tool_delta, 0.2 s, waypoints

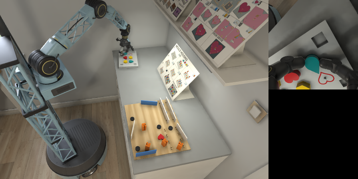R -92 938 1449, -4 100 -7, 53 8 84, 29, tips 0 -30 158, 30 116 164, 0 22 160, -30 118 162. Camera 966, 1 71 70, 100 -1 0

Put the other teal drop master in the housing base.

R500500501500500501502t500499500m500501500r500500501
